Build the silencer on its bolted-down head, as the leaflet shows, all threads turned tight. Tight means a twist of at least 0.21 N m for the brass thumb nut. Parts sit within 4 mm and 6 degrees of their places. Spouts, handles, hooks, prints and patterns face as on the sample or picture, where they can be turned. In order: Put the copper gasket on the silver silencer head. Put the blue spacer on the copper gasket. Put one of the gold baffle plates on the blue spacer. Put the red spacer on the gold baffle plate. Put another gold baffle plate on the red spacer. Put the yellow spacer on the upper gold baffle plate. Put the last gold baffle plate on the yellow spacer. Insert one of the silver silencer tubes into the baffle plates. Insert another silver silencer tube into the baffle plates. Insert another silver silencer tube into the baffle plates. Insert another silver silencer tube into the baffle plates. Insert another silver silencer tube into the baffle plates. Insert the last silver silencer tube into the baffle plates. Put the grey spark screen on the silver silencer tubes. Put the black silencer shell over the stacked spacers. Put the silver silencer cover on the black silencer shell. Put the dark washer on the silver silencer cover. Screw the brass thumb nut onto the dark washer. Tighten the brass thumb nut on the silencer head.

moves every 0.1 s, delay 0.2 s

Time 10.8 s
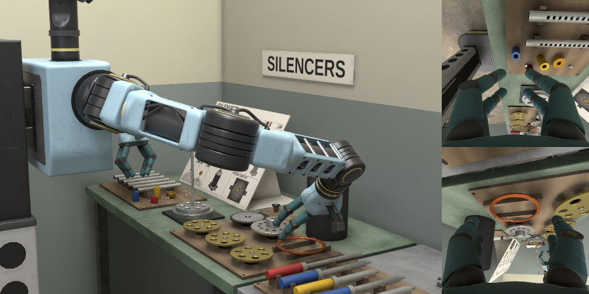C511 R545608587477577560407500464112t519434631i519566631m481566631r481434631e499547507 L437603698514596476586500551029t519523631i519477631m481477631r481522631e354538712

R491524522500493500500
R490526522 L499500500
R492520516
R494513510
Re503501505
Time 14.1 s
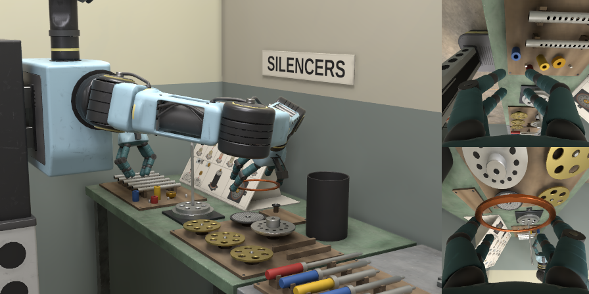C511 R512585631473577558410500457108t518438631i519562631m481547635r481453635e510543524 L437604698514596476586500551029t519523631i519477631m481477631r481522631e354538712

R455460552
R456460552
R456462552
R456472550
R457488547
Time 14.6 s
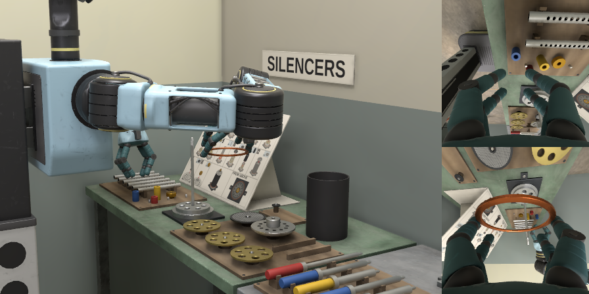C511 R496571651473577558410500457108t518438631i519562631m481547635r481453635e515536545 L437604698514596476586501551029t519523631i519477631m481477631r481522631e354538712

R463514539
R470538530e496509534
R481558518
R490570508
R496576502
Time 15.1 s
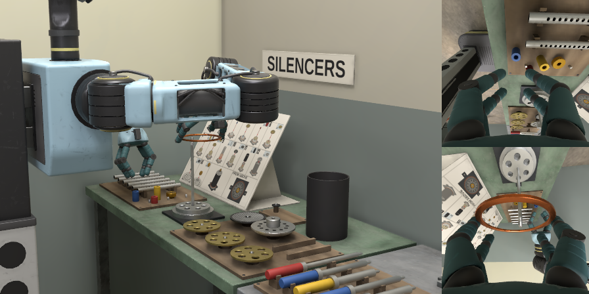C511 R480573669472577558410500457108t518438631i519562631m481547635r481453635e513536563 L437604699514596476586500551029t519523631i519477631m481477631r481522631e354538712

R498576500
R498568502500500499500
R496556504
R497539504
R498524502
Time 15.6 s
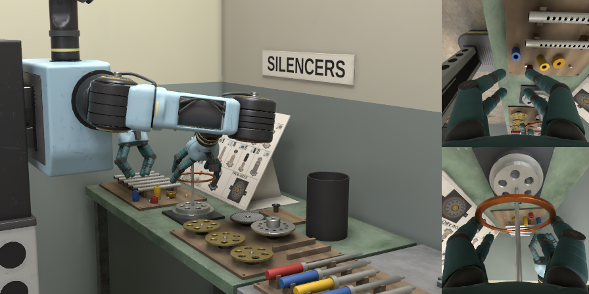C511 R478601671472577558410500457108t518438631i519562631m481547635r481453635e511549566 L437604698514596476586500551029t519523631i519477631m481477631r481522631e354538712

R500511500
hold
hold
hold
hold
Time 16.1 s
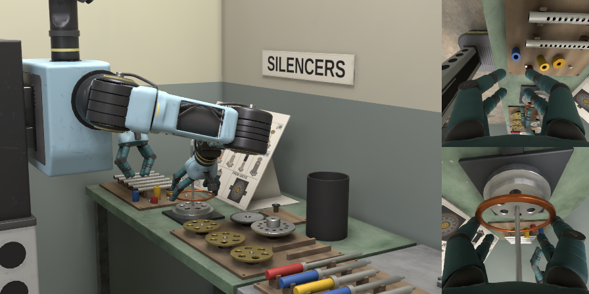C511 R477610673473577558410500457108t518438631i519562631m481547635r481453635e510552567 L437604698514596476586500551029t519523631i519477631m481477631r481522631e354538712

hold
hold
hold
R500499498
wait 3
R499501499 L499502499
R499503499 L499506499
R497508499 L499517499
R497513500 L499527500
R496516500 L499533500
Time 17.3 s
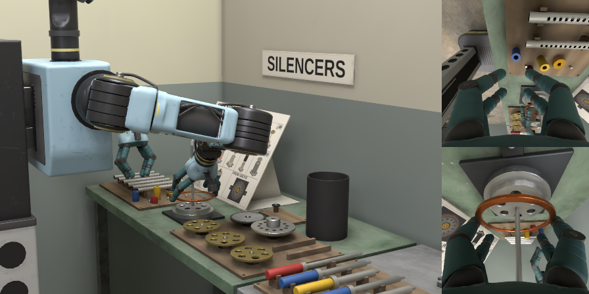C511 R477610673473577558410500457108t518438631i519562631m481547635r481453635e510553567 L437605698514596476586500551029t519523631i519477631m481477631r481522631e354538712

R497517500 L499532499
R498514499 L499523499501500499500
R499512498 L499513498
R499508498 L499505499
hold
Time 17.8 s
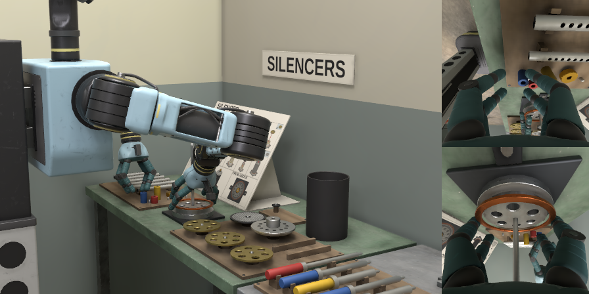C511 R476617673473577558410500457108t518438631i519562631m481547635r481453635e509556568 L436617699514596476586500550029t519523631i519477631m481477631r481522631e356539713

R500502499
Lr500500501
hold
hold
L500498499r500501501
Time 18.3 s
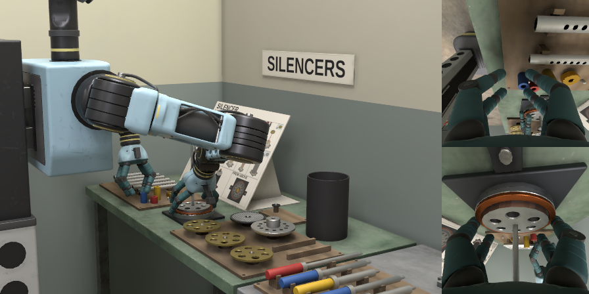C511 R476618673473577558410500457108t518438631i519562631m481547635r481453635e509557568 L436617699515596476586499550029t519523631i519477631m481477631r481522631e356539713

L500494499500500501500
L500485498
L501474498
L503467497
Ri499485503 L506465495r500499499
Ri499484503 L512473491500501501500
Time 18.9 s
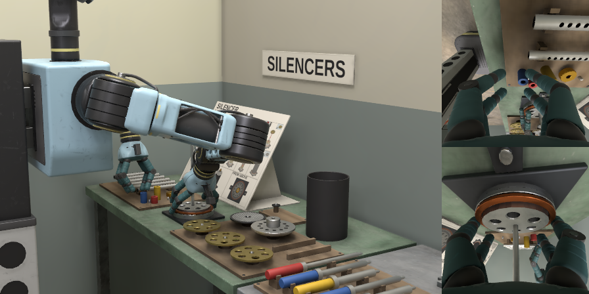C511 R476618673473577558410500457108t518438631i519562631m481547635r481453635e509557568 L437612699514596476586500551029t519523631i519477631m481477631r481523632e355538713

Ri499484503 L518482488
Ri499485503 L517491489
Ri499485504 L512496491
Ri499485504 L506498495
Ri499484504
